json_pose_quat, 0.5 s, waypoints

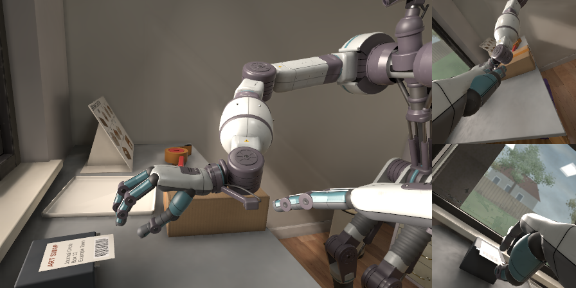R 958 177 893, 67 -2 -75, 75 0 67, 32, tips 22 32 153, 30 84 155, 6 85 155. L 698 460 953, 6 -17 -98, -32 93 -18, 35, tips 72 -128 92, 38 -177 120, 6 -190 126. Base. Camera 972 653 1177, -32 -91 -25, -95 32 7
{"right": {"position": [0.958, 0.177, 0.893], "rotation": [0.258, 0.662, 0.659, 0.247], "gripper": 0.032, "thumb": [0.022, 0.032, 0.153], "index": [0.030, 0.084, 0.155], "middle": [0.006, 0.085, 0.155]}, "left": {"position": [0.698, 0.460, 0.953], "rotation": [0.016, -0.165, 0.982, -0.087], "gripper": 0.035, "thumb": [0.072, -0.128, 0.092], "index": [0.038, -0.177, 0.120], "middle": [0.006, -0.190, 0.126]}, "base": [0.000, 0.000, 0.000]}

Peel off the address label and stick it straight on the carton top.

{"right": {"position": [0.983, 0.198, 0.875], "rotation": [0.315, 0.624, 0.643, 0.313], "middle": [0.006, 0.084, 0.154]}, "left": {"middle": [0.006, -0.189, 0.126]}}
